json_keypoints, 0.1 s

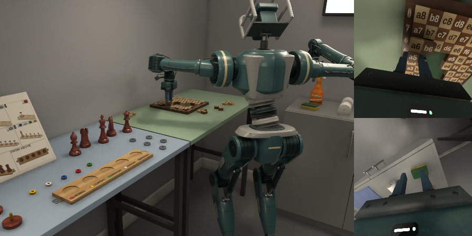R 260 -441 1012, 1 -1 -100, 87 50 0, 34. L 448 398 862, 0 0 -100, 69 -72 0, 28. Base. Camera -1450 742 1373, 93 -19 -31, -20 -98 2
{"right": {"points": [259.5, -439.6, 1132.4, 236.6, -454.4, 1012.4, 283.7, -427.4, 1012.4]}, "left": {"points": [448.4, 397.9, 981.8, 465.1, 380.8, 861.8, 431.8, 415.7, 861.8]}, "base": [0.0, 0.0, 0.000]}

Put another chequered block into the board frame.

{"right": {"points": [259.5, -439.7, 1132.4, 236.7, -454.5, 1012.4, 283.7, -427.5, 1012.4]}, "left": {"points": [449.6, 397.1, 979.8, 463.1, 384.5, 859.8, 436.2, 410.4, 859.8]}, "base": [0.0, 0.1, 0.000]}
